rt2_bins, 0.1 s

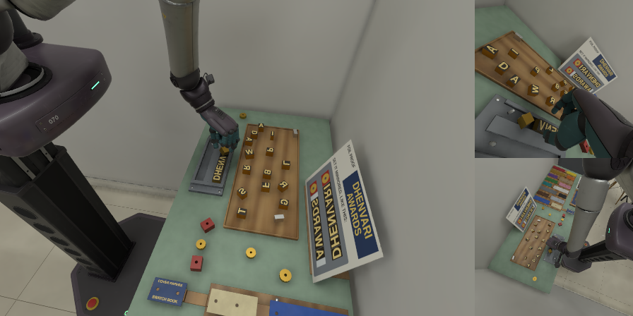R 393 224 80, -3 -17 -98, 99 -11 -1, 20, tips 15 22 124, 15 72 125, 6 43 73, -10 40 64, -21 39 58. Base. Camera 546 -294 610, -14 67 -73, 98 22 1

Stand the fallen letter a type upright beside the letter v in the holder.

0 128 131 130 115 132 116 202 128 128 128 128 128 128 128 128 129 128 128 128 128 128 128 128 128 128
